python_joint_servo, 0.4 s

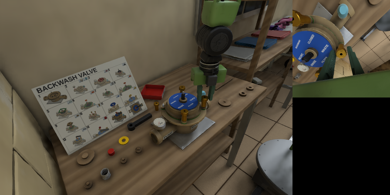R joints -5 52 123 1 6 91, 720 58 137, 0 0 -100, -100 -5 0, 34. Torso joints 861. Base. Camera 911 567 529, 7 -82 -57, -99 -1 -11
arm.servo_j([-0.088, 0.903, 2.138, 0.015, 0.100, 1.590])
arm.gripper.move(0.034)
torso.move(0.861)
base.move(0.000, 0.000, 0.000)

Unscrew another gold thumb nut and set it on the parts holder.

arm.servo_j([-0.087, 0.903, 2.138, 0.013, 0.100, 1.895])
arm.gripper.move(0.021)
